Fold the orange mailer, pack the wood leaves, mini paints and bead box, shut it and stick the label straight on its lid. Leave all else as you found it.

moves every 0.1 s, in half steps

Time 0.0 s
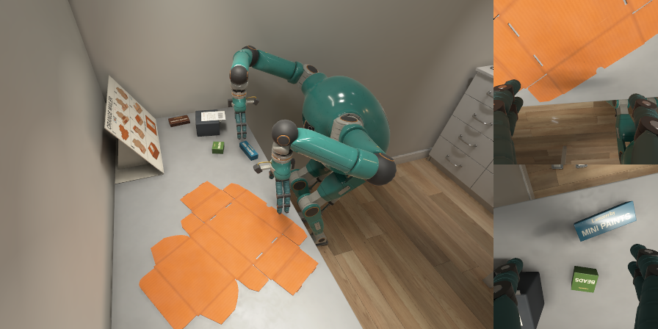C543 R495679508500600500519500402126t500425646i512574647m488574647e503632582 L529672405500600500480500598126t500575645i512426647m488426647e598640399

hold
R500496500e497506500 L500496500
R500484500e493512498 L500484500e500488500
R500468500e494508495 L500470500e501474502
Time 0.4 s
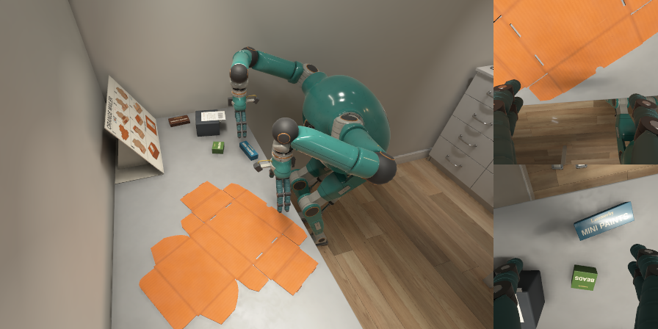C543 R495678508500600500519500402126t500425646i512574647m488574647e503633581 L529671405500600500480500598126t500575645i512426647m488426647e598639399

R500456500e497498492 L501458502e501466502
R503450500500500503500e500490490 L501448502500500503500e498464501
R503458500e501486492 L502456499e499468498
R500462500e504480495 L502462499e499470498
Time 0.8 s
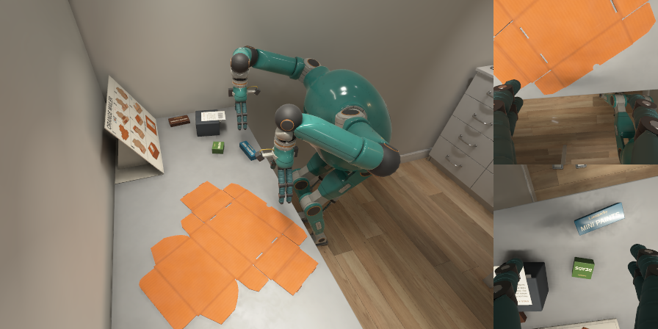C543 R495668508499600499519499402126t500425646i512574647m488574647e503632580 L529660405499600500480500598126t500575645i512426647m488426647e598632400

R500460500e505474494 L500462500e497466500
R500460500e506472495 L500458500e500462500
R500454500e509466496 L501454502e500458500
R500456500e511464494 L501456502e503456500
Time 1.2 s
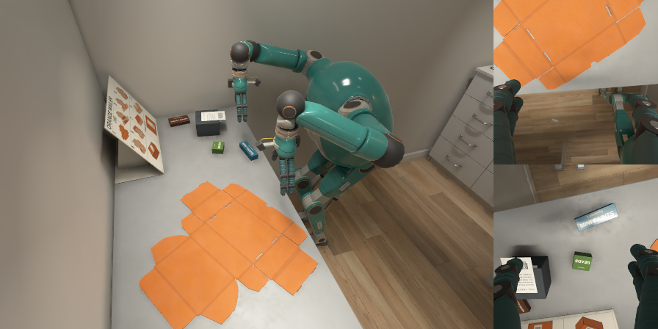C543 R495656508499600499519499402126t500425646i512574647m488574647e504625578 L529650405499600500480500598126t500575645i512426647m488426647e598623400

R502454499e514464495 L500454500e501458502
R502456499e515466494 L499456498498500501500e501460502
R501460502e516468495 L500460500e501464502
R498466501e519472496 L500464500500500500500e498466501
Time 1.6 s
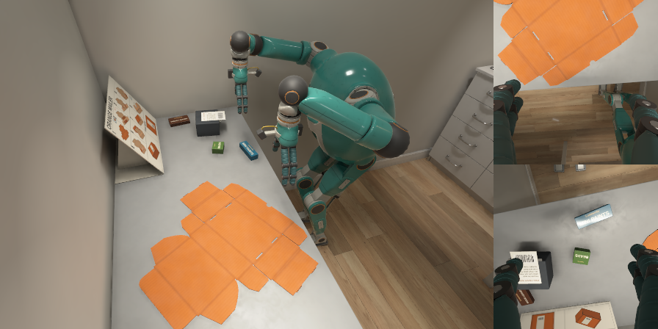C543 R495647508499600499519499402126t500425646i512574647m488574647e508617577 L529640405498600499480500598126t500575645i512426647m488426647e598614400

R497474500e522474493 L497474500e498468504
R497490500502500499500e520488493 L497490500500500497500e495480504
R497508500500500497500e508510494 L497506500e491500502
Re499516496 L497508500500500497500e493508500
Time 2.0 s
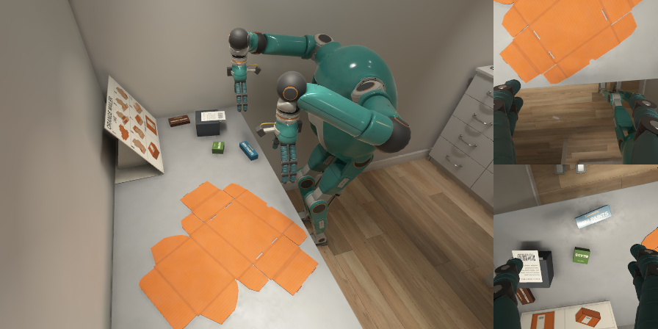C543 R495646508500600500519499402126t500425646i512574647m488574647e511615576 L529639405500600500480500598126t500575645i512426647m488426647e597611401

hold
hold
hold
hold
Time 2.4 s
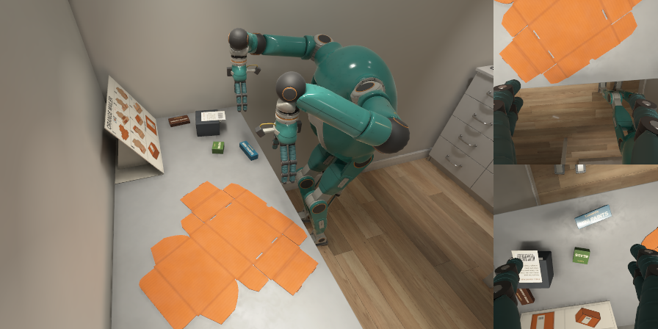C543 R495646508500600499519499402126t500425646i512574647m488574647e511616576 L529639405500600500480500598126t500575645i512426647m488426647e596611401

hold
hold
L500498500
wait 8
R500500500
hold
hold
hold
hold
hold
B501500501
B504503508
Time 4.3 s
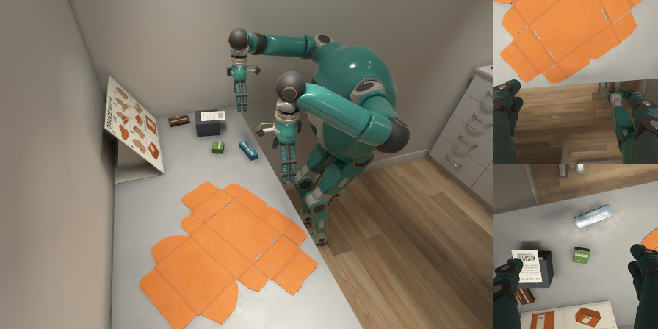C543 R495646508500600499519499402126t500425646i512574647m488574647e511616576 L529639405500600500480500598126t500575645i512426647m488426647e596611401

B509509521
B515515536
B520520548
B525525558
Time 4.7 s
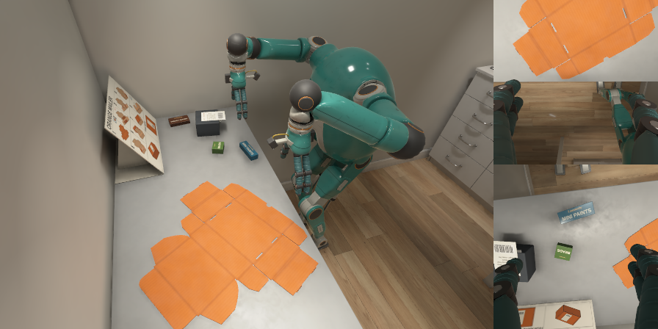C543 R494646490500600499529499404126t500425646i512574647m488574647e503616559 L538638391500600500471500596126t500575645i512426647m488426647e605611393

B528528566
B530530571
B530531574
B530531573
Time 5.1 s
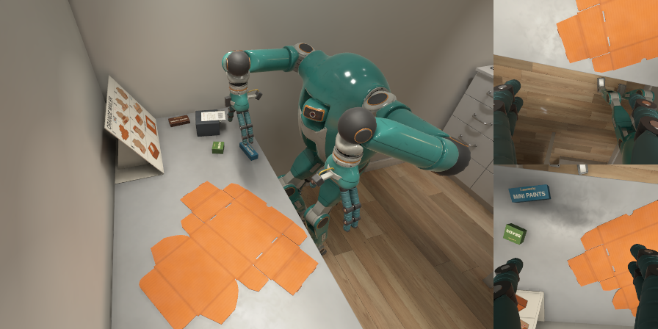C543 R497646450500600499548499412126t500425646i512574647m488574647e492616519 L561639362500600500451500587126t500575645i512426647m488426647e627611379

B528530569
B526527563
B522522553
B518517543
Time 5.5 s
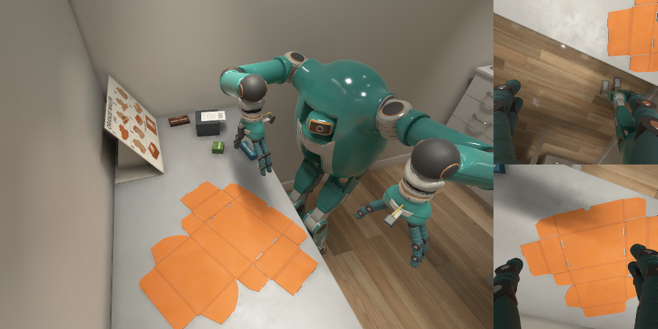C543 R508646415500600500564500423126t500425646i512574647m488574647e490616482 L587639341500600500435500576126t500575645i512426647m488426647e649611370

B513512530
B507506516
hold
hold
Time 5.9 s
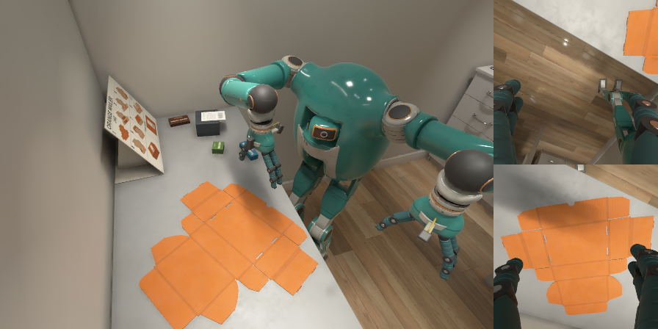C543 R512646405500600500569500427126t500425646i512574647m488574647e490616471 L596639336500600500431500572126t500575645i512426647m488426647e656611369

hold
hold
hold
hold
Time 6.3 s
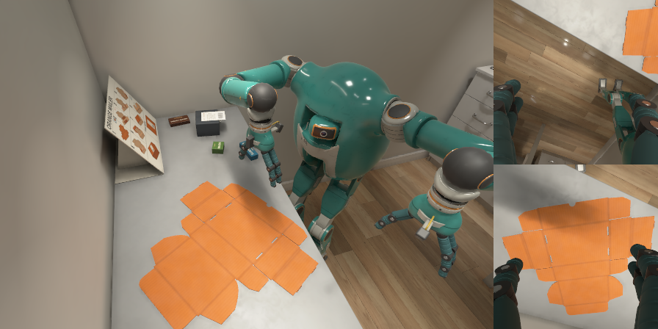C543 R512646405500600499568499427126t500425646i512574647m488574647e490616472 L596639337500600500431500572126t500575645i512426647m488426647e656611369

hold
hold
R500498500t500508500i500492500m500492500 L500498500t500492500i500509500m500509500
R500496500t500512500i500488500m500488500e500488503 L500496500t500488500i500512500m500512500
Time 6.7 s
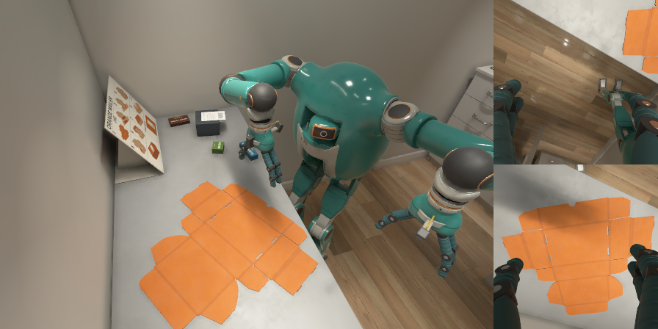C543 R512646406500600499569499427126t500427646i512571647m488571647e490616472 L596638337500600500431500573126t500573646i512429647m488429647e656611369

R500496500t500511500i500489500m500489500 L500496500t500489500i500511500m500511500
Rt500508499i500490499m500490499 Lt500491500i500511500m500511500
Rt500507500i500489500m500489500 Lt500493500i500511500m500511500
R500500500t500506500i500489500m500489500 Lt500494500i500511500m500511500
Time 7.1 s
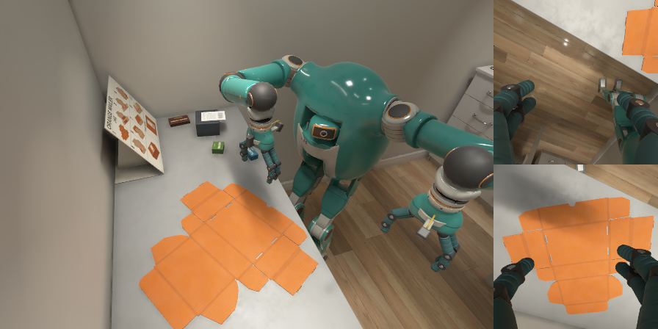C543 R512645406500600499568499427098t500440646i512556647m488556647e490614472 L596638337500600500431500572098t500559646i512444647m488444647e655611369

Rt500506500i500488500m500488500 Lt500494500i500511500m500511500
Rt500507499i500489496m500489496 Lt500494499i500511496m500511496
Rt500508499i500489491m500489491 Lt500493499i500511492m500511492
Rt500508500i500487485m500487485 Lt500492499i500513485m500513485
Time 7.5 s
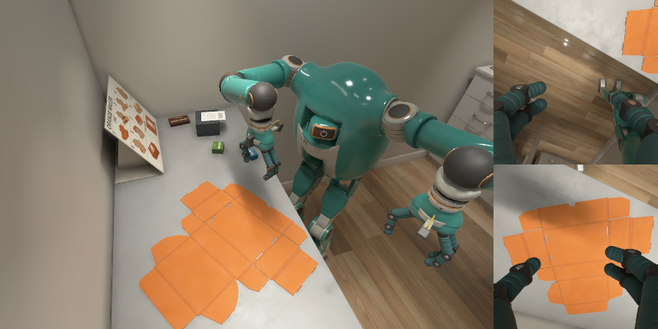C543 R512645406500600499569499427074t500449645i512541643m488541643e490614472 L596638337500600500431500572075t500551645i512459643m488459643e655611369

Rt500509497i500490488m500490488 Lt500491497i500510488m500510488
R499500498500498500500t500509493i500496493m500496493 Lt500490493i500504493m500504493
R497504492497494502500t500509490i500498498m500498498 Lt500490490i500502497m500502497
R494510485494486505500t500511488i500501500m500501500e498492504 Lt500489488i500499500m500499500
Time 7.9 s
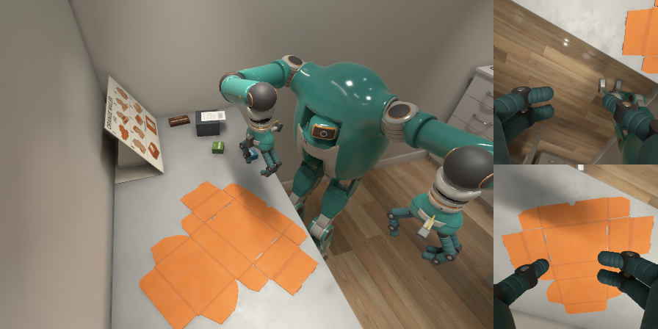C543 R512645405500600498570499429053t500461639i512531631m488531631e490614472 L596638337500600500431500572053t500539639i512468631m488468631e655611369

R490518477492476509500t500509497i500497499m500497499e496486505 Lt500491497i500503499m500503499
R484522469488466514500t500496504i500499500m500499500e498484507 Lt500504503i500501500m500501500e501494502
R479528463485458516500t500498501e496486508 Lt500502499
R473526461486452521500t500502495i500499500m500499500e496480511 Lt500499495
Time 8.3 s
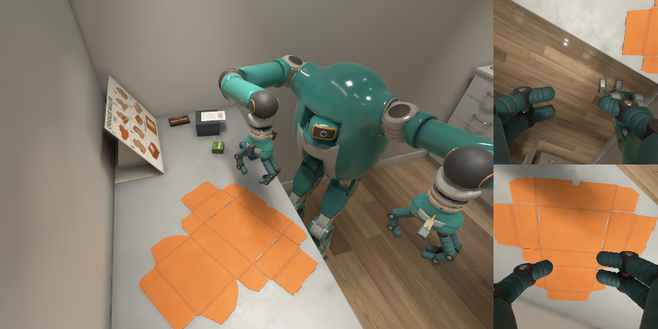C543 R509650398492599489585501447049t500464637i512530631m488530631e490611473 L596637337500600500431500572048t500535635i512470631m488470631e656610369

R464534459487446525500t500509494i500494498m500494498e496482511 L500502500t500493496i500505498m500505498
R459532459487440530500t500502496i500501500m500501500e494478512 Lt500501500i500500499m500500499
R454528459489436531500i500502500m500502500e494476515 Lt500500498i500499500m500499500
R448532464491434534500t500498499e492480513
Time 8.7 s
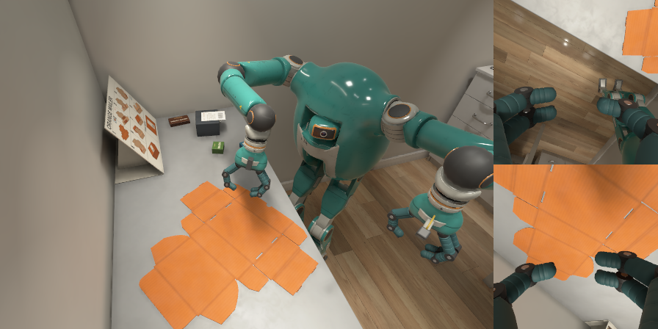C543 R500657389479594474598518487043t500469630i512529630m488529630e489607475 L596638337500600500431500572044t500533631i512471630m488471630e655610369

R446522468493434538500e495474516
R447526477498436537500e495478516
R451522482499440536500e494482515
R453518488501448534500e495482514
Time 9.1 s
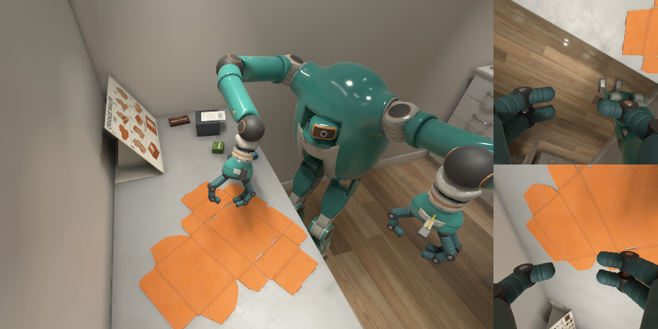C543 R488662383471586459584544531044t500469630i512530630m488530630e488602479 L596638337500600500431500572045t500532629i512470631m488470631e656610369

R458516491503454530500e497484510
R466510495503462523500e497486510
R475506497503472518500e498492507
R484502499501484512500e498494504
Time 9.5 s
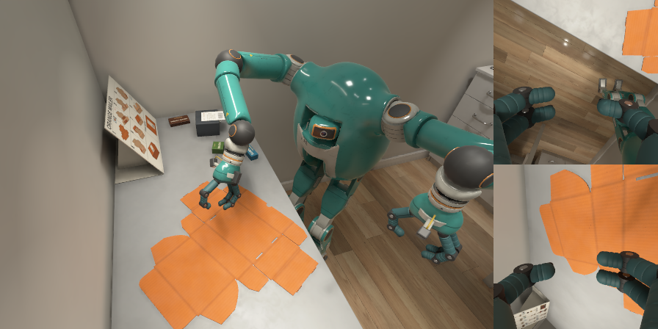C543 R480664381468581451562557554044t500469630i512530630m488530630e487599481 L596638337500600500431500572045t500532629i512470631m488470631e656610369

R493506500500492507500
hold
R500498500500500500500
hold
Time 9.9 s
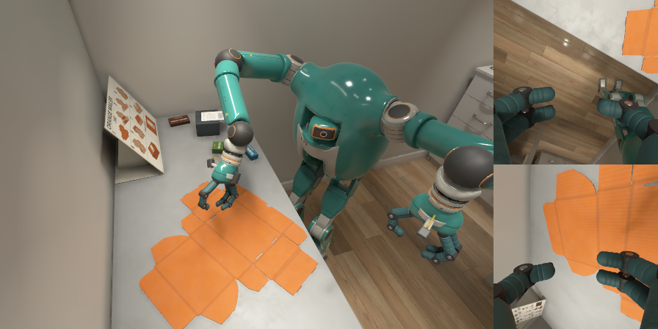C543 R479665381467580450558559556044t500469630i512530630m488530630e487599481 L596638337500600500431500572045t500532629i512470631m488470631e656610369

hold
hold
L494504502501502502500
L483508508504504505500
L472512513506506508500
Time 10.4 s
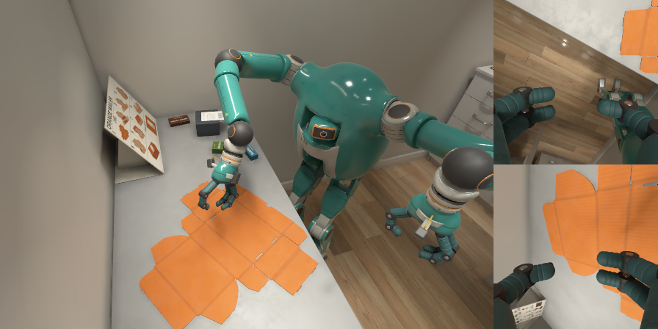C543 R479665381467580451559558556044t500469630i512530630m488530630e487599481 L595638337499600501432499573045t500532629i512470631m488470631e655611369

L462516519508508511500e496502498
L454520525512510516500e496502498
L444520535516510521500e495508496
R500502500 L435524544520512523500e491512494
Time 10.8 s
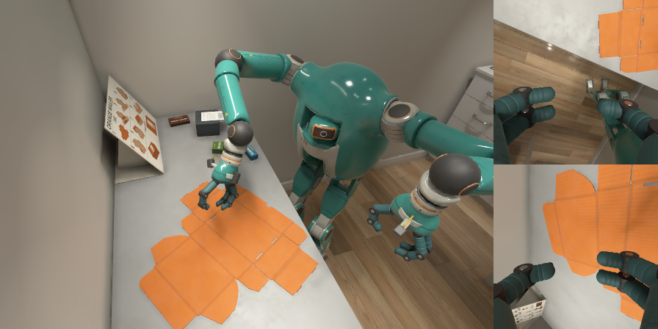C543 R479665381467581451559558556044t500469630i512530630m488530630e487599481 L584643343488599510438484577045t500532629i512470631m488470631e654612368

L426522551522512526500e488510494
L420520560525512529500e488512494
L416520568530510533500e487518492
L412512576535508533500e487520492
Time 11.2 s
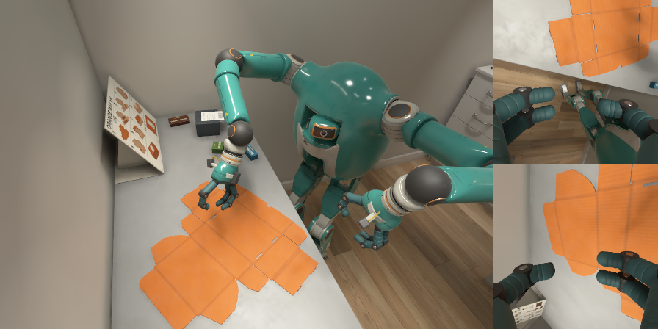C543 R479665381467580451559558556044t500469630i512530630m488530630e487599481 L566647356469590530451458577045t500532629i512470631m488470631e651615366

L412504582541504534500e484522492
L411494585544500535500e481522492
L413486584548494534500e482522493
L413482581554488532500e485528494
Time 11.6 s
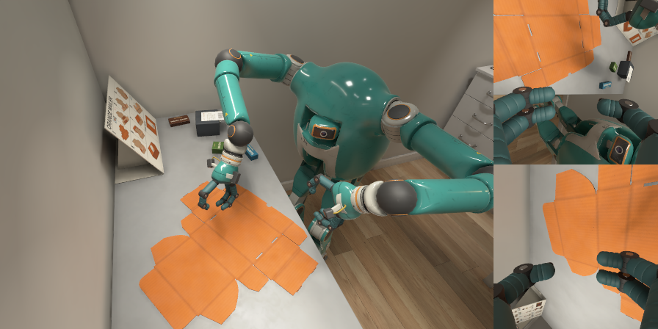C543 R479665381467581451559558556044t500469630i512530630m488530630e487599481 L546646375449566555466426558045t500532629i512470631m488470631e646620364

L413472571557482529500e482528493
L418474557561478524500e480530493
L420474543562472518500e481532494
L423480528564466512500e480532497
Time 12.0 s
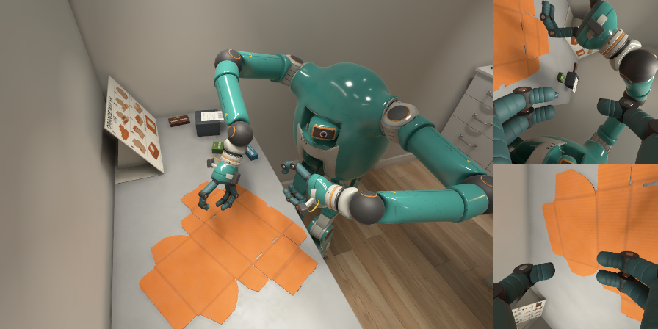C543 R479665381467581451559558556044t500469630i512530630m488530630e487599481 L530640387433532566476405521045t500532629i512470631m488470631e642626363

L425494514567462502500e480534497
L429514499565458493500e480536497
L435540487564456482500e479540499
L443560481561454474500e481536502
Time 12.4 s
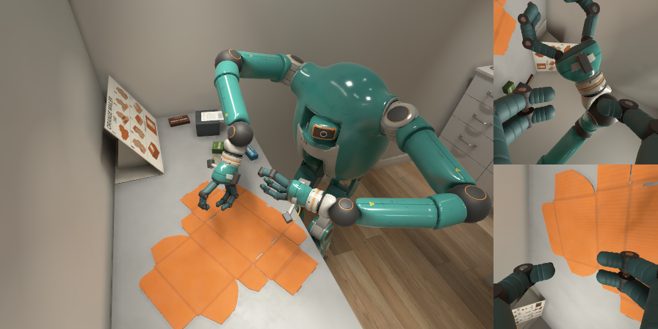C543 R479665381467581451559558556044t500469630i512530630m488530630e487599481 L511641388413502548476411461045t500532629i512470631m488470631e637634362

L452584483557456467500e481534502
L466600488550458460500e480530500
L477598493538460454500e480520500
L486582495524466452500e477506500
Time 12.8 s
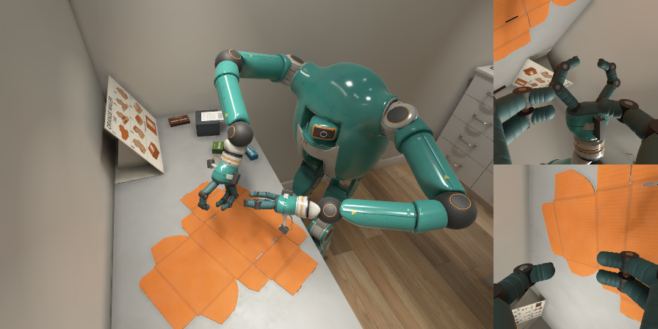C543 R479666381467581451559558556044t500469630i512530630m488530630e487599481 L503659385404512524474437427045t500532629i512470631m488470631e632640363

L495558496509472456500e476490498
L504546499497480457500e475478497
L511526502490486457500e475468497
L521518504485490456500e476464498
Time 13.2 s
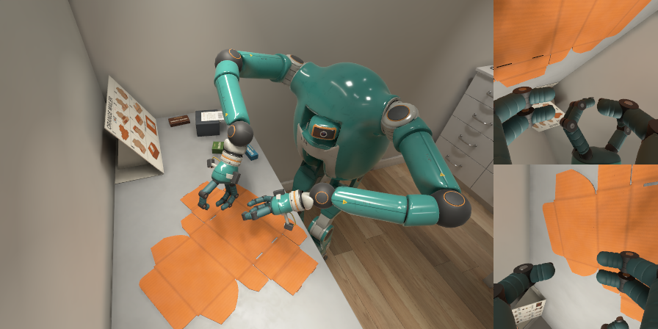C543 R479665381467580451559558556044t500469630i512530630m488530630e487599481 L503672384411546506469451419045t500532629i512470631m488470631e627636362

L531514511483496455500e476462498
L541516514485502456500e479462499
L549516518486506455500e482466499
L554508519486508455500e483466500
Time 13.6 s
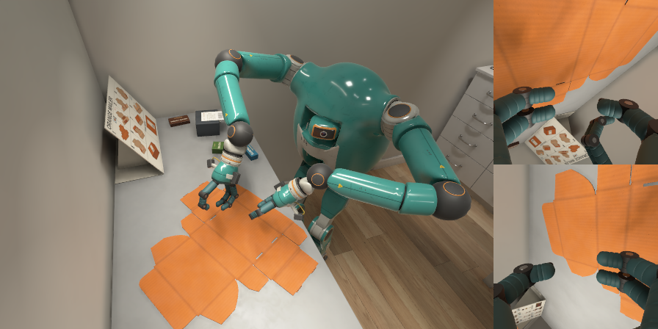C543 R479665381467581451559558556044t500469630i512530630m488530630e487599481 L511676386428569500456453423045t500532629i512470631m488470631e623629362

L559504521485510456500e480468503
L561504521486514458500
L563500520488514461500
L562496516491514464500
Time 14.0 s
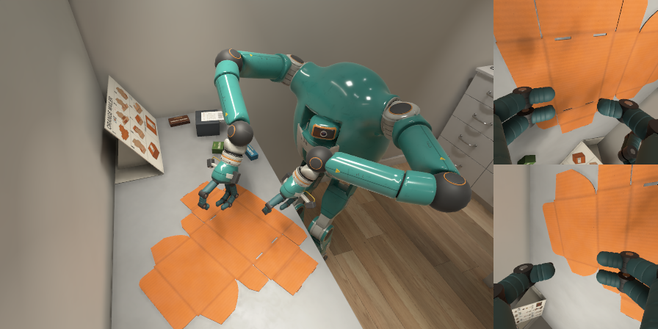C543 R479665381467580451559558556044t500469630i512530630m488530630e487599481 L526678392456590497434465434045t500532629i512470631m488470631e620622362

L558492514492514466500
L552492513491514469500
L546492511492512473500
L540492507495510476500
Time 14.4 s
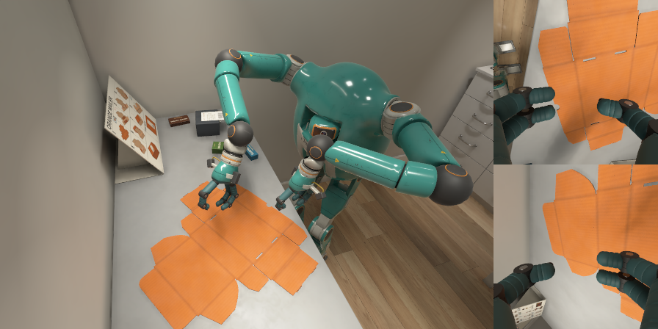C543 R479665381467580451559558556044t500469630i512530630m488530630e487599481 L539676395477597494421478443045t500532629i512470631m488470631e618617363

L535492506496510481500
L526492505496508485500
L518494504498506491500
L510496503501504494500
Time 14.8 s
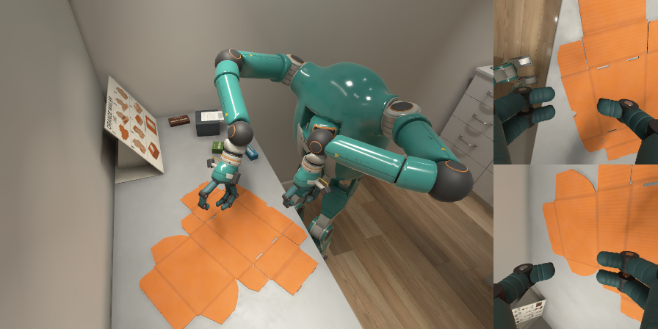C543 R479665381467580451559558556044t500469630i512530630m488530630e487599481 L545674396487599493415485449045t500532629i512470631m488470631e617615363

L504498499500500497500
L500500500
hold
hold
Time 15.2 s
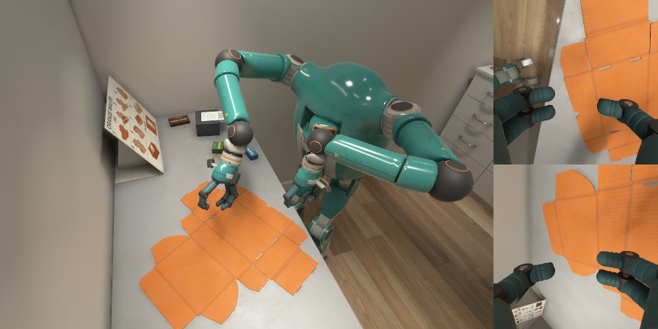C543 R479665381467580451559558556044t500469630i512530630m488530630e487599481 L545674396488599493415487449045t500532629i512470631m488470631e617615363

R500548500 L477534520
R502596499 L455568539
R500618500 L443582548499500498500
R500602500e501552482 L445578547
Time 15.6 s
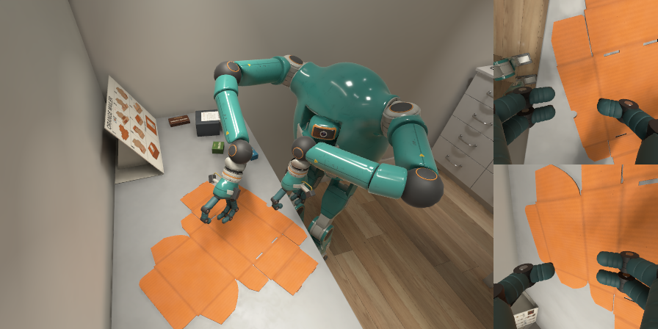C543 R479681381467581451559558556044t500468630i512530630m488530630e486608478 L537686402489599493415487449045t500532629i512470631m488470631e605622365

R504588502500498500500e502544483 L449574546
R504572499e503540488 L456568541
R500556500 L468564527
R499534498 L478552514500500503500
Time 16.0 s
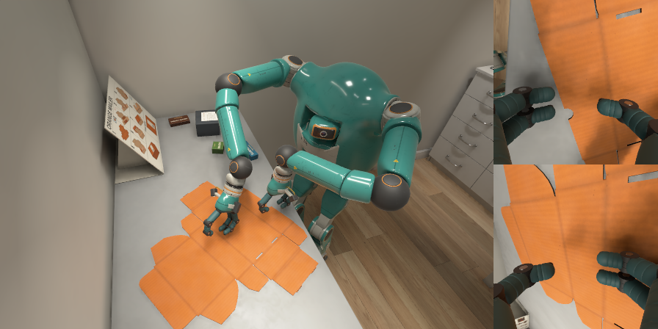C543 R480698381468581451558558557044t500468630i512530630m488530630e487616475 L527703411489599493415487449045t500532629i512470631m488470631e592632370

R500530503 L492544506
R501526502 L497530500
R500522500 L500516500
R500528500 L499510498
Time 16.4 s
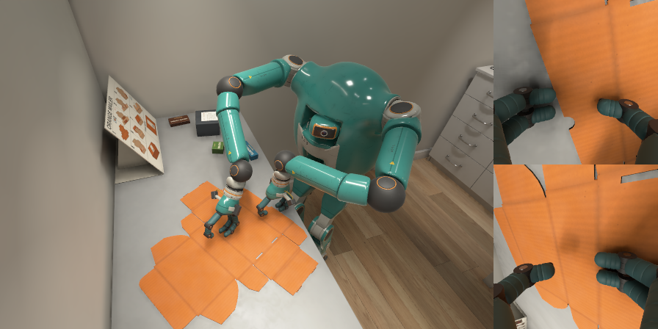C543 R480701381468581451558558557043t500468630i512528629m488530630e487619474 L527707412489599492415486449044t500532629i512471628m488470630e591636371

Ri500503502 Li500498503
Ri500505503 Li500497503
Ri500507504 Li500496504m500499501
Ri500508505m500503501 Lm500498501
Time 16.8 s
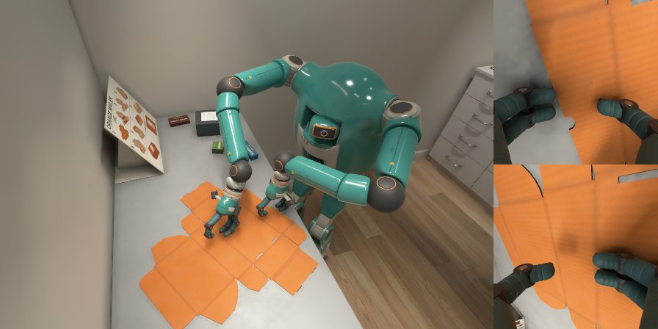C543 R480702381469582452559556558041t500468630i512525628m488528630e487620474 L527707412489599493415487449044t500532629i512472628m488471630e591636371

Ri500509505m500504501 L496506495i500495505
Ri500510505 L489504488
Ri500511505 L483504480i500495505m500498501
Ri500511505m500504502 L484504479i500496505
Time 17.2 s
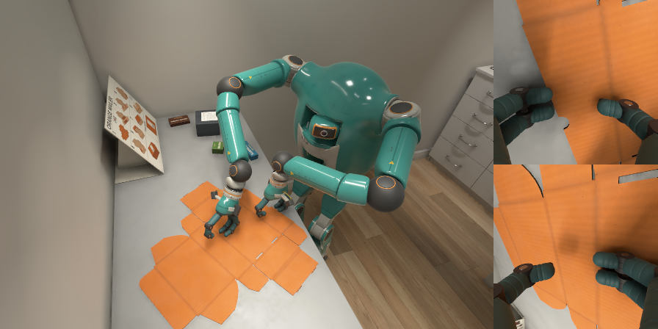C543 R480702381469582452559556558042t500468630i512526630m488530630e487620474 L525707410489599493415487449047t500532629i512467629m488469631e590636371

Ri500512504 L491506484i500498505m500501500
Ri500512504 L493508488
Ri500513504 L493510488i500501504
Rm500503500 L492510486i500502504
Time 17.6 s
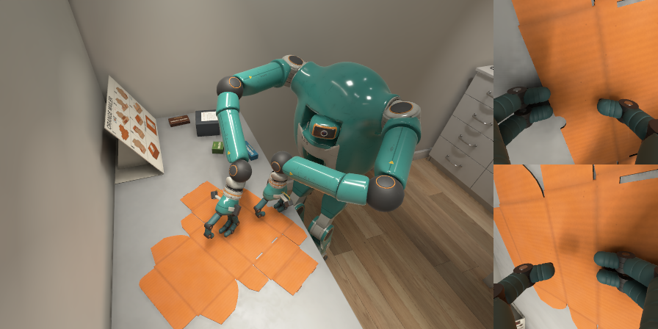C543 R480701381469582452559557558043t500468630i512527631m488531631e487620474 L525707410490599493415488448049t500532629i512465630m488467632e590635371

R498526497i500513503 Li500503504m500504498
Ri500514503 L494508485i500504504
Rm500502500 L492506483i500505504m500505498
Ri500514503 L492504483i500506504m500506498
Rm500501500 L492502483i500507503
